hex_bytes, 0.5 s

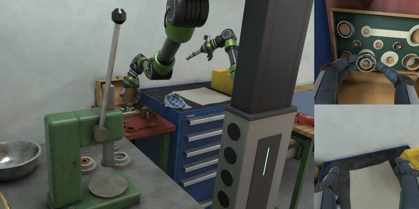R 273 297 1778, -31 64 70, 91 0 40, 126, tips 0 -75 146, 12 74 147, -12 74 147. L -124 539 1597, 2 100 1, -86 2 -52, 38, tips 0 28 145, 12 -27 146, -12 -27 146. Base. Camera 1489, 2 33 95, 100 -6 0

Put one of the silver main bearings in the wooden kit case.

8007FC7FC8008008000008008008008008008008008008007FE810809800800800D00800800800800800800800800800800800800
